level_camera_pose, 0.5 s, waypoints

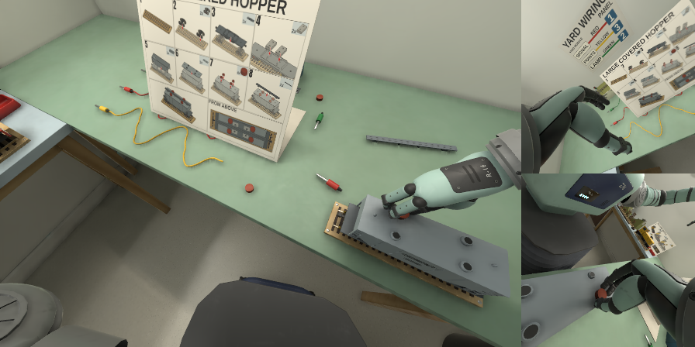R 202 296 94, -3 100 0, -100 -3 -4, 16, tips 12 23 105, 18 53 106, 3 50 106. L -368 52 299, 0 100 0, -28 0 -96, 72, tips 13 3 104, 17 -82 105, 3 -82 105. Base. Camera 1200, -5 87 49, 100 6 0
R550574273497600500400497496016t500500500i500500500m500500500 L408513325500600500472500404072t500500500i500500500m500500500 B500500500

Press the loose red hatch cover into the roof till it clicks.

R548570274495600500400495497030t500495500i500508500m500510500 L408513325500600500472500404073t500501500
